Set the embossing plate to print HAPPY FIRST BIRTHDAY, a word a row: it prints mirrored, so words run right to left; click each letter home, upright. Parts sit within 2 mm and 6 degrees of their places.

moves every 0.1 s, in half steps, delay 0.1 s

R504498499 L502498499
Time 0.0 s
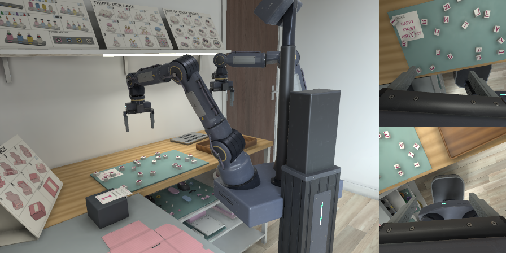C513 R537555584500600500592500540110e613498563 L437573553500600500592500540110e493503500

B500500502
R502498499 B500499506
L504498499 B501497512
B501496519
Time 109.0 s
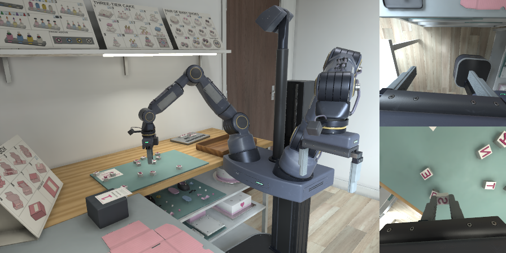C513 R446616561500600500500500600025e504512590 L579573399500600500442500582110e620503465

R534498612502482499500
R535500613502480499500
R537498615500480500500
R538498613500482500500
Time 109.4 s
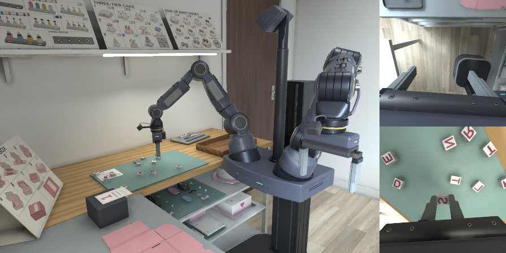C513 R454616587500600500484500599025e514507604 L579573399500600500442500582110e620503465

R537498612500482500500
R537500615500480500500
R537500615500480500500
R537498612503482500500
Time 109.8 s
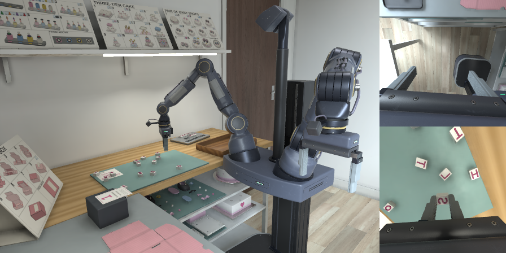C513 R462616611500600499471501596025e521505610 L579573399500600500442500582110e620503465

R538498613503482500500
R537498612500480500500
R535498613500480500500
R537500612500480500500
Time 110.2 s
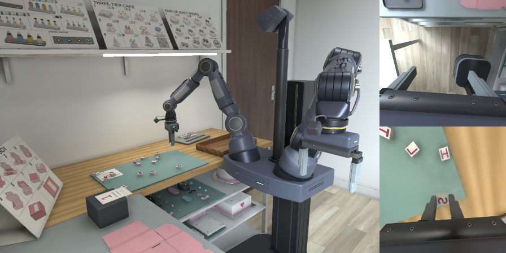C513 R468615631500600500460500592025e524505613 L579573399500600500442500582110e620503465

R538500613500480500500
R537500615500480500500
R537498612503480500500
R539498615503480500500
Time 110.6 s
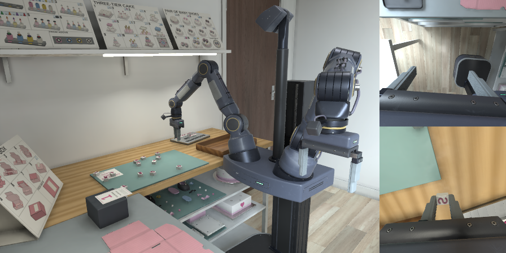C513 R476616658500600499446501584025e522508620 L579573399500600500442500582110e620503465

R538498613500482500500
R537502615500482500500
R535506613500480500500
R537514612501480502500
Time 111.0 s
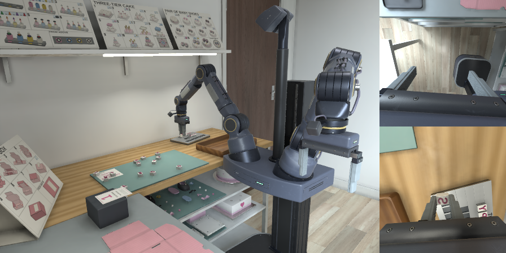C513 R483616678500600500436501577025e520513626 L579573399500600500442500582110e620503465

R536524605501480502500
R527528581503484500500
R517522553502488499500
R510512528
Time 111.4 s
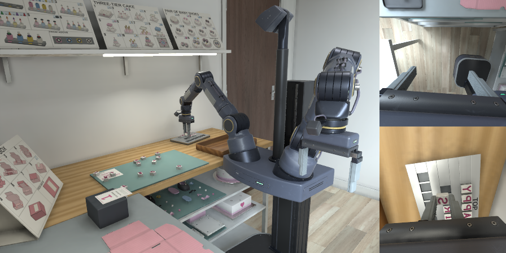C513 R490621701500600500426500567025e518524639 L579572399500600500442500582110e620503465

hold
hold
hold
hold
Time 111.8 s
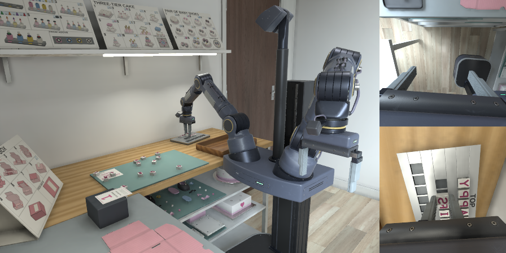C513 R491622703501600500425500566025e518525640 L579573399500600500442500582110e620503465

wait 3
R503508497
R503518497500498500500
R502520499
R501516502
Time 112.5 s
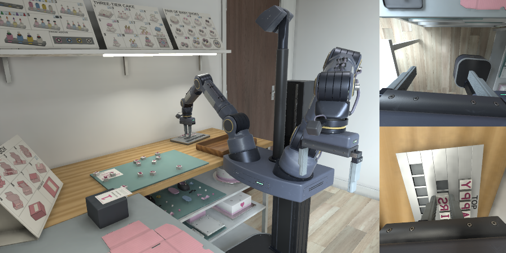C513 R491625702501600500424501565025e518526641 L579573399500600500442500582110e620503465

R501514502
R503514500
R502510499
hold
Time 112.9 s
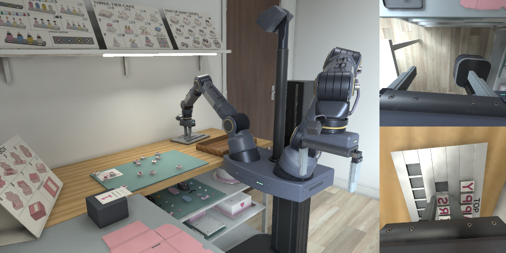C513 R491627703501600500424500565025e517527642 L579573399500600500442500582110e620503465

hold
R502510499
R502516499
R502520499
R502524499498500501500
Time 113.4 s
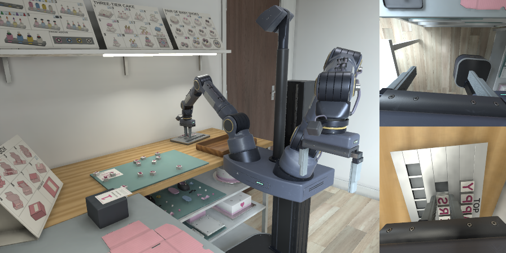C513 R491627703500600501424500565025e517528642 L579573399500600500442500582110e620503465

hold
R502520499
R502508499
R502498499
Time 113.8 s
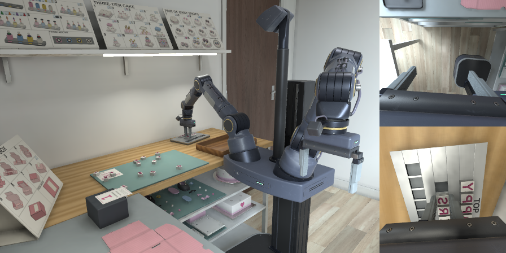C513 R491627703500600501424499565025e517528642 L579573399500600500442500582110e620503465

R502494499
hold
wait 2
R502494499500500500511
hold
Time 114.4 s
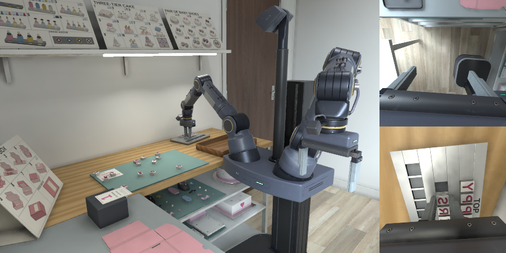C513 R491627703500600500424500565025e517527642 L579572399500600500442500582110e620503465

hold
hold
hold
hold
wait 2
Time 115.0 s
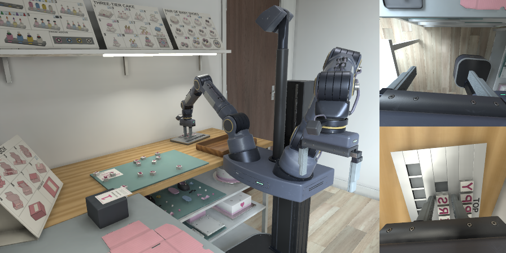C513 R491627703500600500424500565036e517527642 L579573399500600500442500582110e620503465

R502488499
R502468499
R496450483500504500500
R484444451500510500500
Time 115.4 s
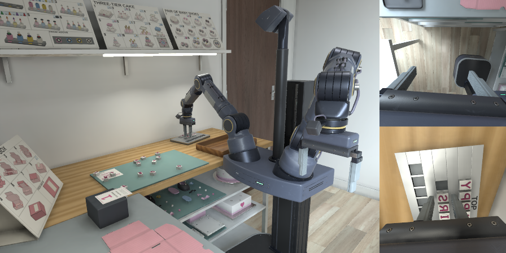C513 R491623703500600500424500565036e518526641 L579573399500600500442500582110e620503465

R468454420500518500500
R462476402500524500500
R458494395499528498500
R458500392497528500500
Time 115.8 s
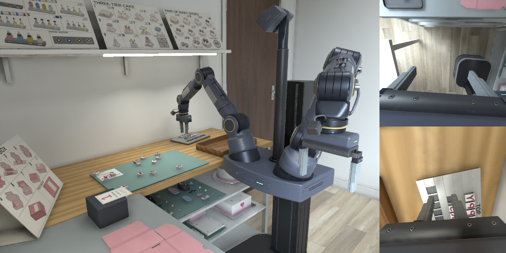C513 R484615686500600501434499575036e519516631 L579573399500600500442500582110e620503465

R458500392498528501500
R460498394500528500500
R457498390500528500500
R456498392500528500500
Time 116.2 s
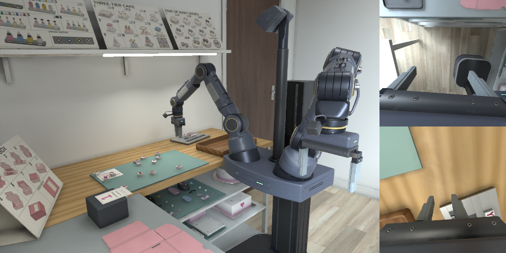C513 R473615660500600501453499588036e520509619 L579573399500600500442500582110e620503465

R458500395498528501500
R456500392498528501500
R458498395499528498500
R460498394499528498500
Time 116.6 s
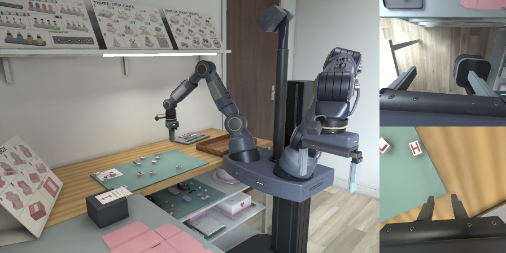C513 R464615638500600501472499596036e520507613 L579573399500600500442500582110e620503465

R460500394498528501500
R458500392498528501500e482504481
R458500392498528501500
R458502395500528500500
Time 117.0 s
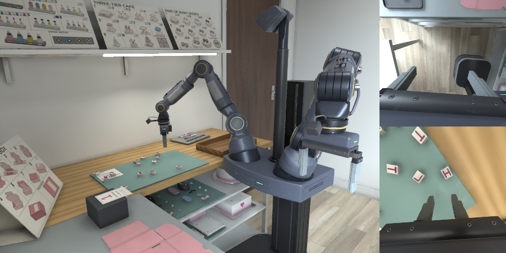C513 R456616618500600500489500599036e517507610 L579573399500600500442500582110e620503465

R457510393500528500500
R458524398500528500500
R464532411498526501500
R475530438498522501500
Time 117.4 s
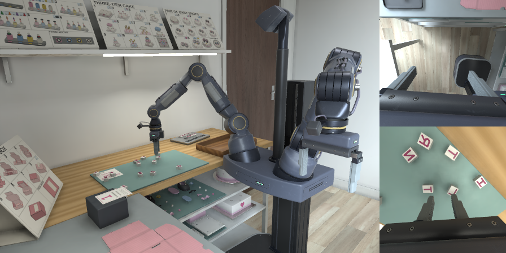C513 R447619596501600501509499600036e509510603 L579573399500600500442500582110e620503465

R487522465498514501500
R496510485498506501500
hold
hold
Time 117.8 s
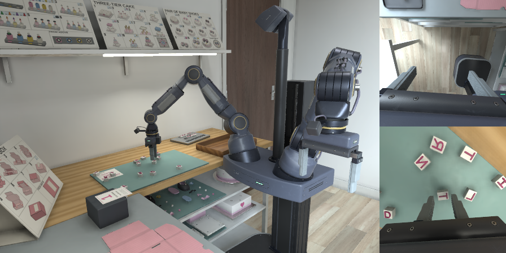C513 R445623589500600500517500598036e504513598 L579573399500600500442500582110e620503465

R501498502500500500500
R501504502500498500500
R501514502500494500500
R503524500500492500500
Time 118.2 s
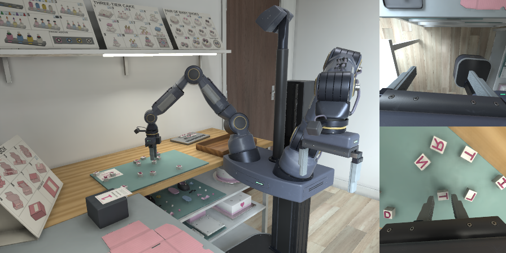C513 R445624589500600500516500599036e503514598 L579573399500600500442500582110e620503465

R503526500
R501520502
R501508502
hold
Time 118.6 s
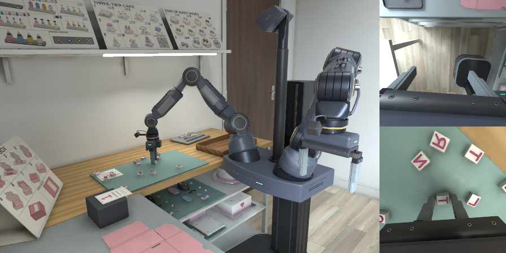C513 R445629589500600500514500599036e501516598 L579573399500600500442500582110e620503465

R503498500500500500464
hold
hold
hold
hold
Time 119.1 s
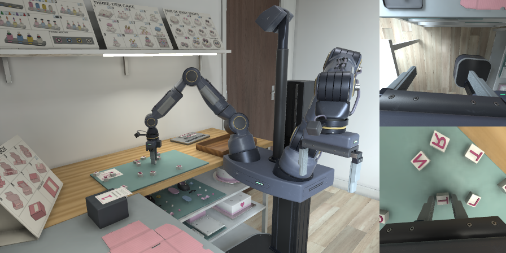C513 R445629589500600500514500599025e501516598 L579573399500600500442500582110e620503465

hold
R500494500
R500478500
R502456506
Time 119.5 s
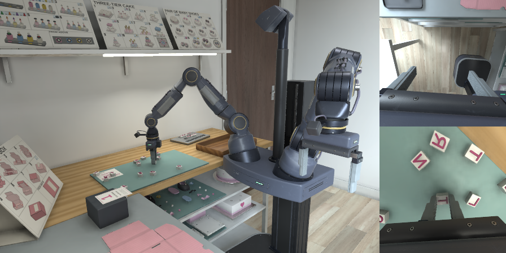C513 R445628589500600500514500599025e501516598 L579573399500600500442500582110e620503465

R511438527500494500500
R522436552500486500500
R533458579500480500500
R539484595500476500500
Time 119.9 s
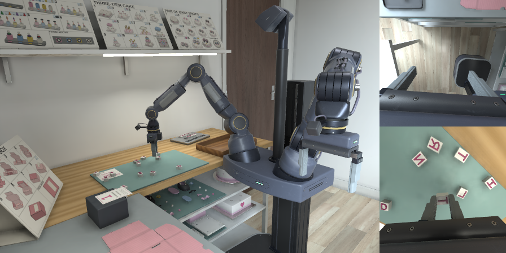C513 R447616596500600500507500600025e510509603 L579573399500600500442500582110e620503465

R542498605500474500500
R542500608500474500500
R542500605500474500500
R541498604502472499500
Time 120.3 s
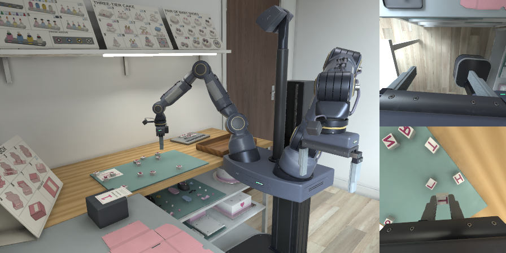C513 R455616615500600500491500600025e515508609 L579573399500600500442500582110e620503465

R542498605502472499500
R542498605500474500500
R542498605500474500500
R542498605501472502500
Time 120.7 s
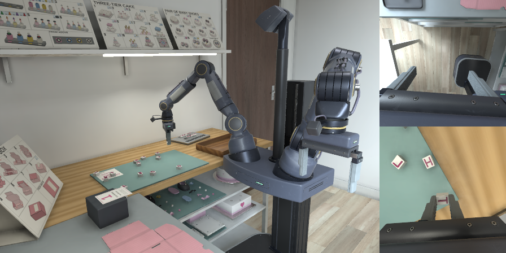C513 R464615639500600500470500595025e520508615 L579573399500600500442500582110e620503465

R542500605501472502500
R541500604500474500500
R543500607502474499500
R542500602502472499500
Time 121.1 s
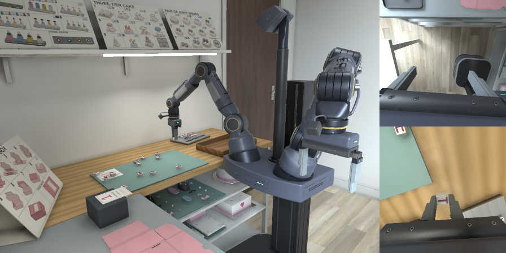C513 R471616659500600500454500589025e520509620 L579573399500600500442500582110e620503465

R542500602500472500500
R542504605501472502500
R542514605501474502500
R540524596500474500500
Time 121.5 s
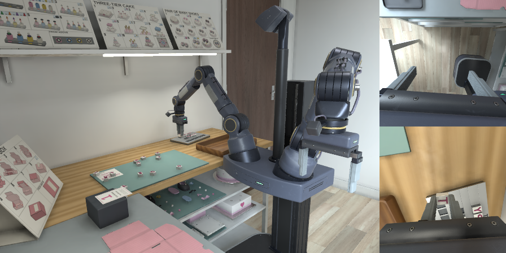C513 R480616680500600500437500578025e519515628 L579573399500600500442500582110e620503465

R531526576500478500500
R523524554503482500500
R511512527503490500500
hold
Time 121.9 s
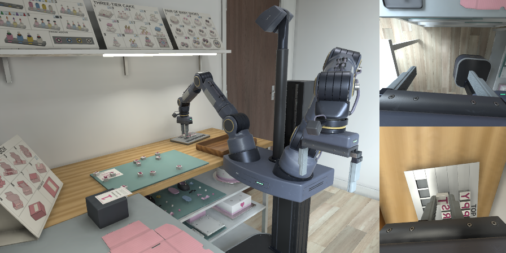C513 R486621697500600500426500567025e518523637 L579572399500600500442500582110e620503465

hold
hold
R503508500
R503518500
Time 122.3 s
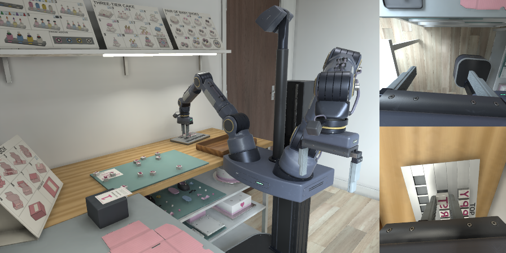C513 R487622698500600501425500566025e518523638 L579573399500600500442500582110e620503465

R503522500
R503516500
R503514500
R502512499
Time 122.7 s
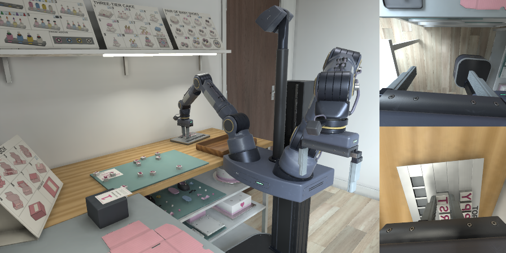C513 R487626698500600500425500566025e517525639 L579573399500600500442500582110e620503465

R502508499
R502504499
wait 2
R502508499
R502516499
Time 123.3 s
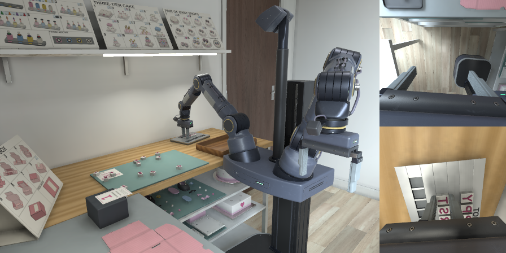C513 R487627698500600501425500566025e516526640 L579573399500600500442500582110e620503465

R502520499
R502524499
hold
R502520499
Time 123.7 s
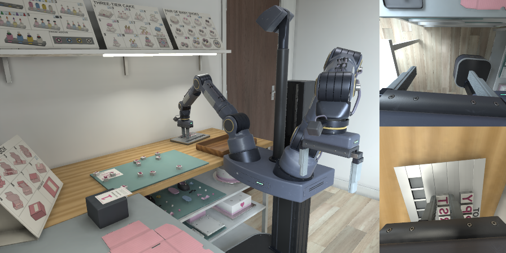C513 R487628698500600501425499566025e516526640 L579573399500600500442500582110e620503465

R502508499
R502498499
R502494499
hold
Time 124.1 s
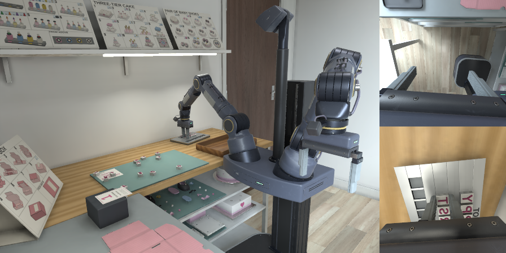C513 R487628698500600501425500566025e517526640 L579573399500600500442500582110e620504465

hold
hold
R502494499500500500511
hold
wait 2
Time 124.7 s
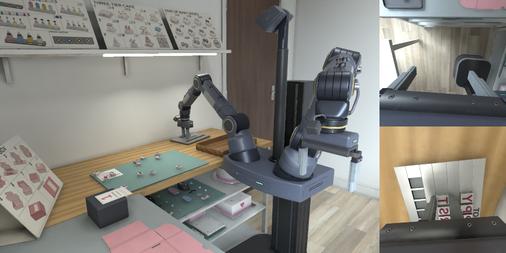C513 R487627698500600501425499566028e517525639 L579572399500600500442500582110e620503465

hold
hold
R503490500
R503468500
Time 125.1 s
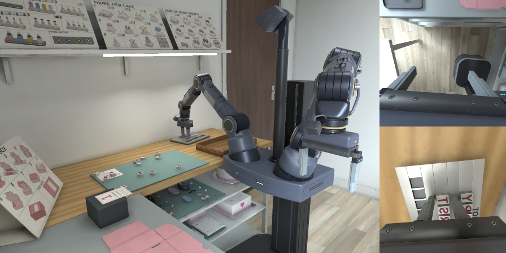C513 R487627698500600501425500566036e517525639 L579573399500600500442500582110e620503465

R495450484
R482442455500502500500
R468454428499506498500
R458474408498508501500
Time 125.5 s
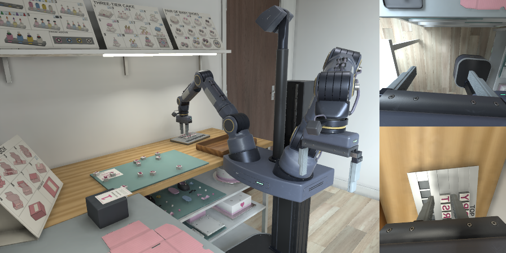C513 R483616690500600501426500567036e518518632 L579573399500600500442500582110e620503465

R455494400498508501500
R455498400500510500500
R452498400499510498500
R452500400500510500500
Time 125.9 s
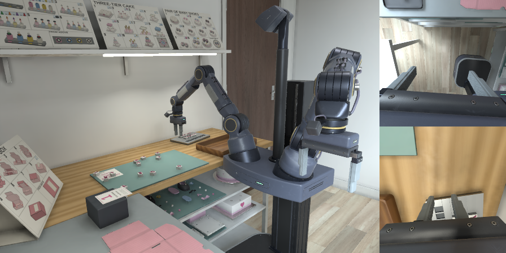C513 R474615672500600501430499571036e519513625 L579573399500600500442500582110e620503465

R454500399500508500500
R452500397498508501500
R452498397498510501500
R455498400500510500500
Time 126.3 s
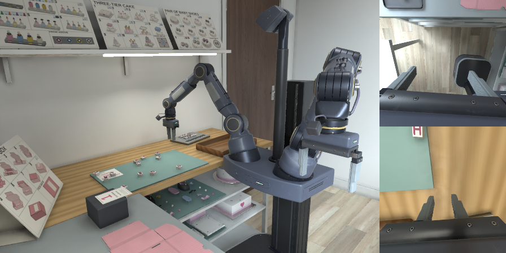C513 R464616650500600500435500576036e518510619 L579573399500600500442500582110e620503465

R455498400500510500500
R453500401497510500500
R454500399497510500500
R454498399500508500500
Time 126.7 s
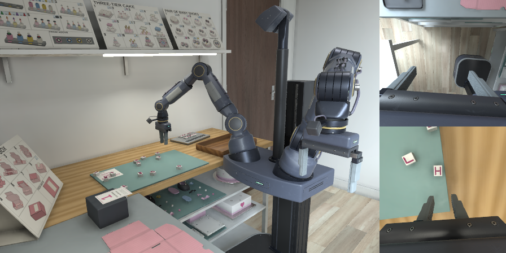C513 R453616627500600500441500581036e514510612 L579573399500600500442500582110e620503465

R454498399500508500500
R453498401500510500500
R453500401498510501500
R452498397498510501500
